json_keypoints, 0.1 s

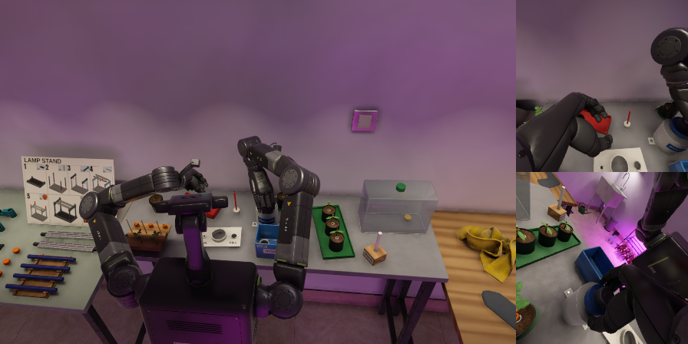R 486 -129 134, 1 -1 -100, -89 -45 0, 63, tips 15 8 124, 21 86 126, 4 86 126, -12 87 122, -28 89 109. L 446 89 224, 17 -47 -87, -94 -34 0, 31, tips 15 -24 124, 23 -70 126, 6 -70 125, -10 -40 66, -21 -39 60. Base. Camera -469 -251 1089, 76 12 -64, 11 -99 -5
{"right": {"points": [485.3, -128.6, 253.8, 523.1, -110.6, 133.9, 448.7, -148.4, 133.8], "thumb": [14.8, 7.5, 124.5], "index": [21.3, 85.8, 125.8], "middle": [4.0, 86.1, 125.5], "ring": [-12.5, 86.6, 121.8], "little": [-27.8, 88.8, 109.4]}, "left": {"points": [426.0, 145.2, 328.2, 422.3, 79.9, 224.4, 470.4, 97.5, 224.2], "thumb": [14.8, -23.7, 124.0], "index": [23.5, -70.1, 125.6], "middle": [6.3, -69.8, 124.9], "ring": [-9.7, -40.4, 66.4], "little": [-21.3, -39.1, 60.0]}, "base": [0.0, 0.0, 0.000]}

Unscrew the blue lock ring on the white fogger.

{"right": {"points": [484.9, -129.6, 253.4, 527.4, -130.6, 133.6, 443.7, -129.8, 133.1], "thumb": [15.3, 7.1, 124.4], "index": [21.3, 85.6, 125.8], "middle": [4.0, 85.4, 125.6], "ring": [-12.5, 86.0, 121.8], "little": [-27.7, 88.8, 109.6]}, "left": {"points": [426.0, 144.9, 328.3, 422.2, 79.7, 224.4, 470.4, 97.4, 224.2], "thumb": [14.7, -23.5, 124.0], "index": [23.2, -69.9, 124.9], "middle": [6.3, -69.9, 124.9], "ring": [-9.7, -40.4, 66.5], "little": [-21.1, -39.1, 60.1]}, "base": [0.1, 0.0, 0.000]}
